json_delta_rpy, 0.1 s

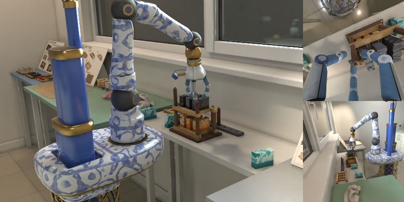R 392 -49 203, 12 4 -99, 79 61 12, 39, tips 0 -27 146, 25 15 146, -23 14 146. Base. Camera -615 -1195 627, 53 80 -27, 82 -57 -5

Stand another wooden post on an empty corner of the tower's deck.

{"arm": {"grip": 0.31}}
